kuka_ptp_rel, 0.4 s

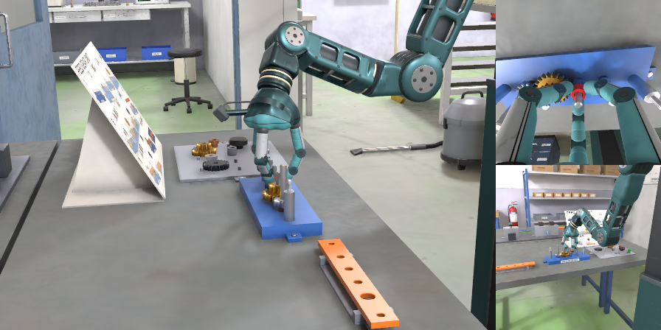R joints 12 16 98 30 -86 136, 508 -28 59, -1 2 -100, -78 -62 -1, 19, tips 0 -18 152, 15 9 152, -15 9 153. Torso joints 779. Camera 1050 1047 429, -40 -87 -28, -91 42 -2

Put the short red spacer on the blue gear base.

PTP_REL {A1 1.57, A2 1.40, A3 6.37, A4 0.52, A5 -6.44, A6 3.44}
GRIP(28.4)
SET_thumb({thumb_x 0.0, thumb_y -5.2, thumb_z 0.3})
SET_index({index_x 4.7, index_y 2.0, index_z 0.3})
SET_middle({middle_x -4.8, middle_y 3.1, middle_z 0.5})
